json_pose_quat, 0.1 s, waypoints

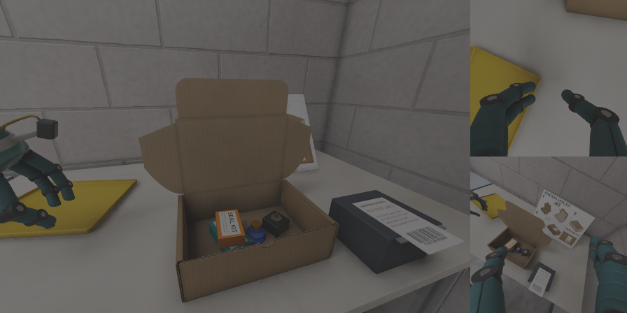R 397 -226 440, 72 38 -59, 63 -70 32, 126, tips 0 -75 146, 12 74 147, -12 74 147. L 450 298 94, 22 -21 -95, -90 -42 -12, 40, tips 0 29 145, 12 -28 146, -12 -28 147. Base. Camera 201 -2 275, 94 -2 -35, -2 -100 0
{"right": {"position": [0.397, -0.226, 0.440], "rotation": [0.019, -0.803, -0.384, -0.455], "gripper": 0.126, "thumb": [0.000, -0.075, 0.146], "index": [0.012, 0.074, 0.147], "middle": [-0.012, 0.074, 0.147]}, "left": {"position": [0.450, 0.298, 0.094], "rotation": [0.026, 0.829, -0.537, 0.152], "gripper": 0.040, "thumb": [0.000, 0.029, 0.145], "index": [0.012, -0.028, 0.146], "middle": [-0.012, -0.028, 0.147]}, "base": [0.000, 0.000, 0.000]}

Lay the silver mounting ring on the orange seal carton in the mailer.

{"left": {"position": [0.482, 0.367, 0.099], "rotation": [0.031, 0.838, -0.527, 0.139], "gripper": 0.041, "index": [0.012, -0.029, 0.146]}, "base": [0.000, 0.000, 0.001]}
